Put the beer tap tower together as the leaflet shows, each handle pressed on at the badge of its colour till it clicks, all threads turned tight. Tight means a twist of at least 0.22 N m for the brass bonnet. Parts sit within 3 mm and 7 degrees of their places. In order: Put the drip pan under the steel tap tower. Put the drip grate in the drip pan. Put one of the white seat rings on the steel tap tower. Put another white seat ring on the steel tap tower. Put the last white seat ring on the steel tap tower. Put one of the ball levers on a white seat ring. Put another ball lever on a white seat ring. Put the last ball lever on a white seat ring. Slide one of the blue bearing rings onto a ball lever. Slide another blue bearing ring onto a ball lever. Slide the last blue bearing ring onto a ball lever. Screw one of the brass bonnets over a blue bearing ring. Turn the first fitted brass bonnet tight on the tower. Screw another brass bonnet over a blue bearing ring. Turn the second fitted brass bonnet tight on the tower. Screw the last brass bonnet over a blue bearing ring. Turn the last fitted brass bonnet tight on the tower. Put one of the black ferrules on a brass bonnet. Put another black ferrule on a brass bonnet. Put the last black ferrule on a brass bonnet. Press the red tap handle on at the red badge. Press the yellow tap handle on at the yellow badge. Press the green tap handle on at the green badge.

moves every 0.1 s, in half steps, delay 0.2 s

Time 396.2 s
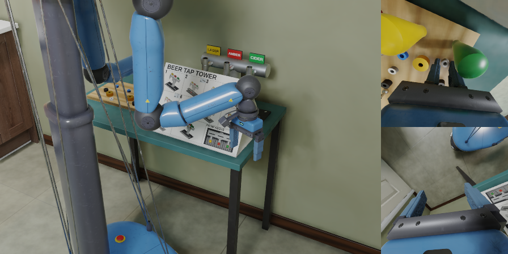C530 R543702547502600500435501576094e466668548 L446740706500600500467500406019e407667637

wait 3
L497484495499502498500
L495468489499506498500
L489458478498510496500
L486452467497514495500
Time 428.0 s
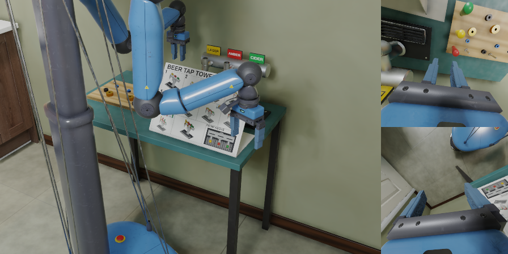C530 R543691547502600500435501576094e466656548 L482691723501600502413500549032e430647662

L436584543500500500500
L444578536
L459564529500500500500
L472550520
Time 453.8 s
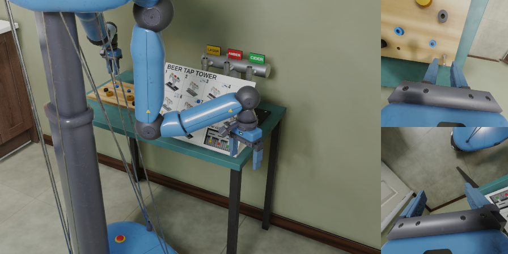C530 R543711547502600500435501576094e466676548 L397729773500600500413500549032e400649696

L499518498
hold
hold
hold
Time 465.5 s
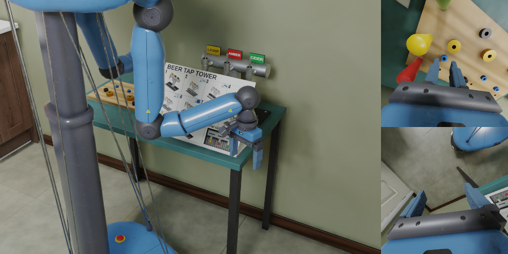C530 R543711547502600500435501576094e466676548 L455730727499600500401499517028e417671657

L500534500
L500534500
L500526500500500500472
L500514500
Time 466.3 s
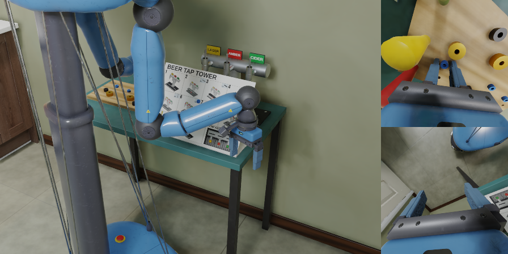C530 R543711547502600500435501576094e466676548 L455740728500600499401500516028e418671658

hold
hold
L502482499502500499500
L506464499504502500500
L511452499506502499500
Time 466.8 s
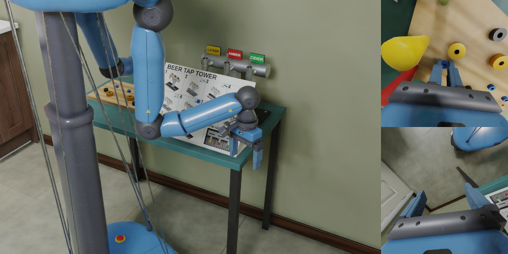C530 R543711547502600500435501576094e466676548 L455740727500600499401500516017e418671658

L514446497506502499500
L521430496510504497500
L528416497514506497500
L538404495519508497500
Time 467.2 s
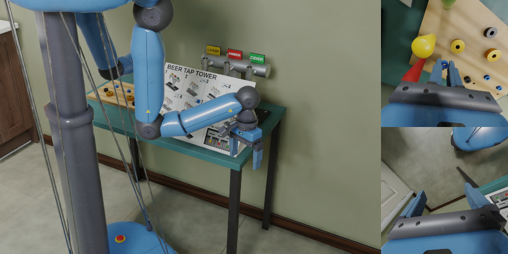C530 R543711547502600500435501576094e466676548 L458729727501600505402500518017e417672655

L549396491521508496500
L560398486520508495500
L572404482520508495500
L581414480520508495500
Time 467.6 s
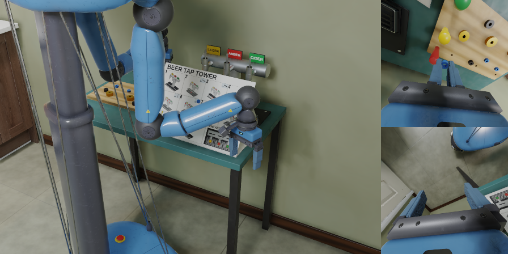C530 R543711547502600500435501576094e466676548 L467707726505598519403500524017e419672653

L590424478520508495500
L592428474517508494500
L594430474515506495500
L597430474513508496500
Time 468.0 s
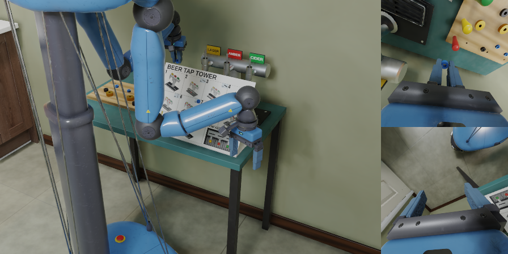C530 R543711547502600500435501576094e466676548 L485689721510594533404500530017e426671653

L596432473511508495500
L596438468507508496500
L597446461502508499500
L599458448492510502500
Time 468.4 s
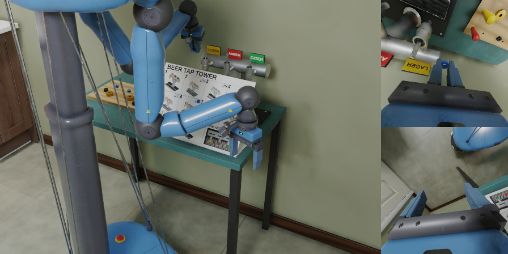C530 R543711547502600500435501576094e466676548 L506674715515590541406500535017e439666655

L599470438485510505500
L596480432479508508500
L593488427476508510500
L592494423472508512500
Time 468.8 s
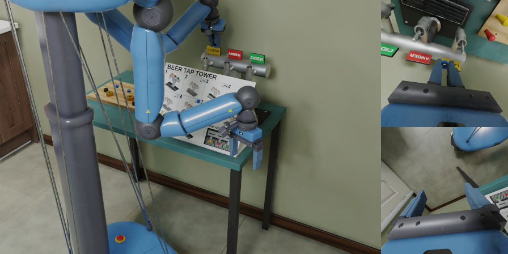C530 R543711547502600500435501576094e466676548 L528666703515593534409500541017e456655655

L587496423472508512500
L577498431474508511500
L565500441478506511500
L551502455484504508500
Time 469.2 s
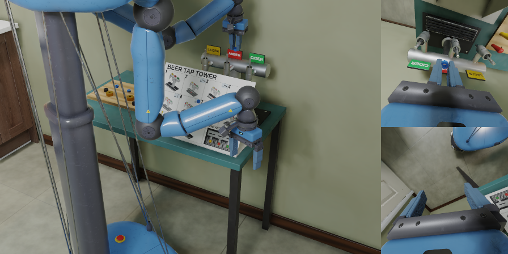C530 R543711547502600500435501576094e466676548 L545664688508598516411500545017e472640655

L539504465487504504500
L524506477490502503500
L516504488495500503500
L508504494496500502500
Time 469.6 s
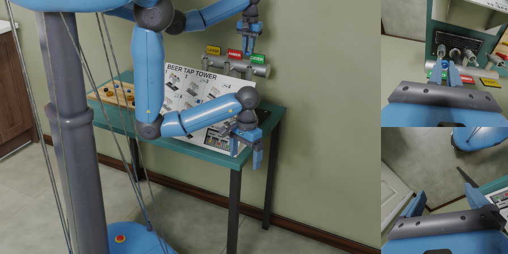C530 R543711547502600500435501576094e466676548 L558665677501600502413500549017e482625654

L503502496
L500502500
hold
hold
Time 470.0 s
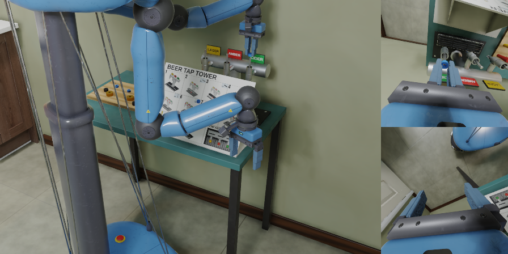C530 R543711547502600500435501576094e466676548 L560666675500600500413500549017e484620654

L500506500
L500514500
L500518500
L498516501
hold
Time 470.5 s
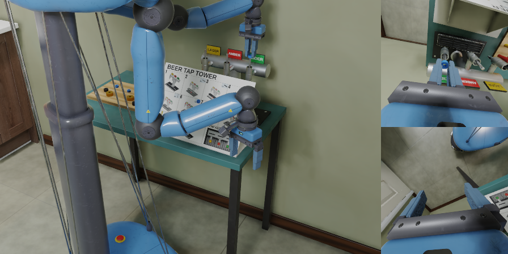C530 R543711547502600500435501576094e466676548 L560667676500600500413500549017e484620654

L500502500
hold
hold
L500514500506500495500
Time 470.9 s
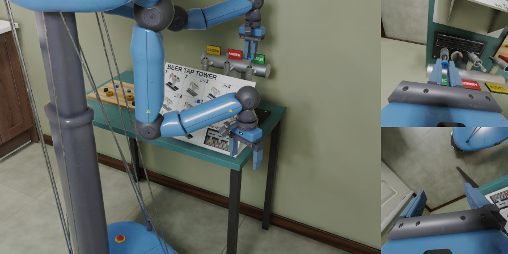C530 R543711547502600500435501576094e466676548 L560670676500600500413500549017e484621654

L500528500512500492500
L498534501514500493500
L500530500514500493500
L500522500
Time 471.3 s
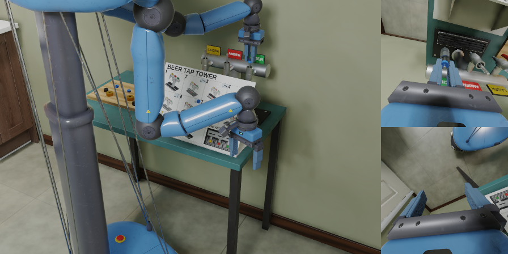C530 R543711547502600500435501576094e466676548 L560674676503600505413500549017e482626652

L500512500
L500506500
L500506500
hold
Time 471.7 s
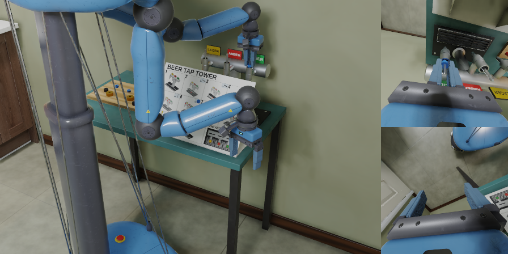C530 R543711547502600500435501576094e466676548 L560678676506599511413500549017e480631650

L497502499
L496504497495500503500
L498504496489500505500
L500500500487500506500
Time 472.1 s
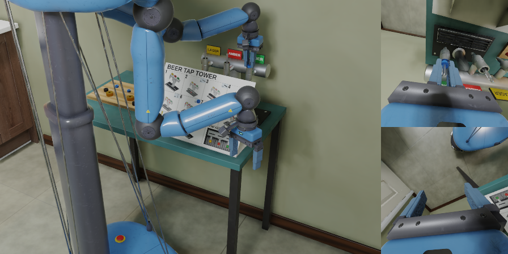C530 R543711547502600500435501576094e466676548 L560679676506599510413500549017e480631650

L500498500489500505500
L500498500493500504500
L500498500495500503500
hold
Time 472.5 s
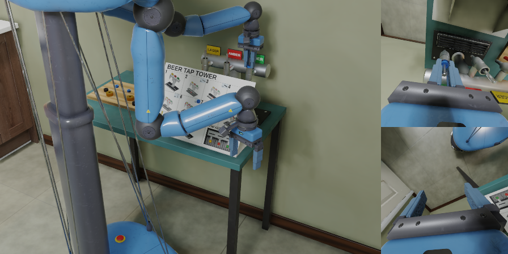C530 R543711547502600500435501576094e466676548 L560679675502600502413501549017e482626653

hold
hold
L500500500500500500511
hold
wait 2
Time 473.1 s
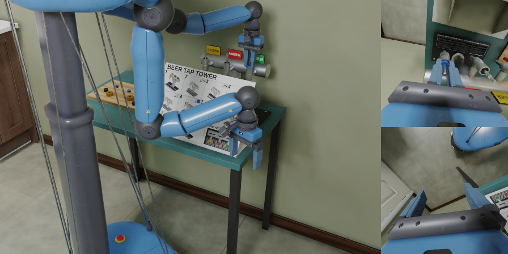C530 R543711547502600500435501576094e466676548 L560679676500600500413501549017e483624653

hold
hold
hold
hold
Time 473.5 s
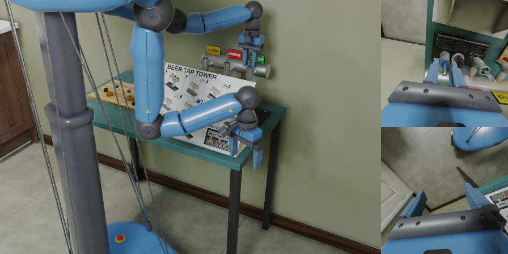C530 R543711547502600500435501576094e466676548 L560679675501600500413501549028e483623653

L503486510502498499500
L506470521505496497500
L511460537509492496500
L517458552513488494500
L522456567516484492500
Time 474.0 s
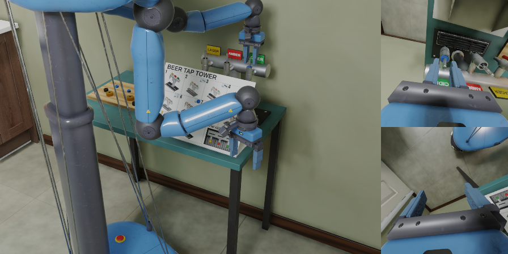C530 R543711547502600500435501576094e466676548 L561675679502600503412500547028e483622654

L521456579521482492500
L504462585522484491500
L483472587522488491500
L459490583521494492500
